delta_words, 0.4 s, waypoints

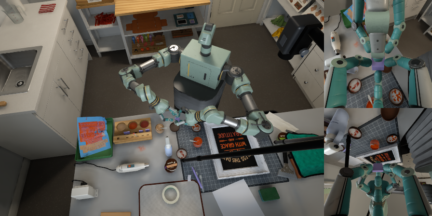R 3 1022 583, 62 75 -20, 64 -34 69, 30, tips 0 -23 146, 20 11 146, -20 12 147. L 29 1051 574, -73 64 24, -4 -38 92, 29, tips 0 24 132, 21 -12 133, -17 -9 132. Base. Camera 1280, -6 84 53, 100 7 0

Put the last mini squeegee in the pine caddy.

R right 12 down 14 near 3 tipaway 0t500500500i500500500m500500500 L up 1 close 15t500497498i495503497m504502497 B500500500
